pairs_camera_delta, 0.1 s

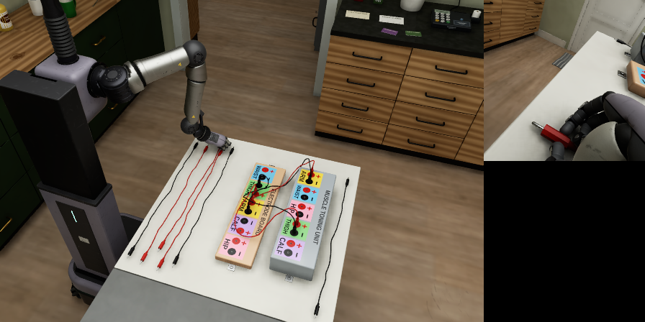R -82 -69 1777, 16 33 93, 94 24 -24, 3, tips 15 28 91, 15 51 92, 5 37 62, -8 34 55. Base. Camera 1185, 1 -72 -69

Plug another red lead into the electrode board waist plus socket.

position x=+0 y=+0 z=+0 grip=-3 thumb thumb_x=+0 thumb_y=+2 thumb_z=-2 index index_x=+1 index_y=-5 index_z=-2 middle middle_x=+0 middle_y=+0 middle_z=+0 ring ring_x=+0 ring_y=+0 ring_z=+0 | base forward=+0 left=+0 turn_left=+0.0
